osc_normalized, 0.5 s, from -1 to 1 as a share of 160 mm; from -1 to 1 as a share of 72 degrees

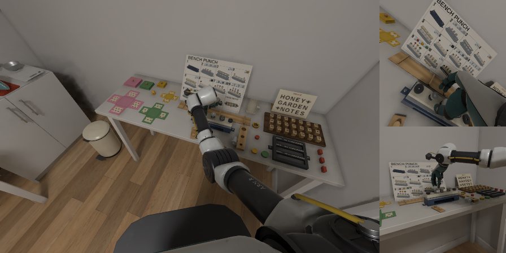R 664 -218 919, 3 -2 -100, 87 -50 4, 37, tips 15 21 125, 24 73 126, 6 73 126, -10 41 62, -22 40 56. Base. Camera 72 -15 1517, 63 -11 -77, -17 -99 0

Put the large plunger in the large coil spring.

[-0.553, -0.438, -0.010, 0.056, 0.082, -0.070, -0.17, 0.000, 0.000, 0.000, 0.000, 0.000, 0.000, 0.000, 0.000, 0.000, 0.000, -0.001, 0.010, 0.001, -0.003, 0.010, 0.000, 0.000, 0.000]
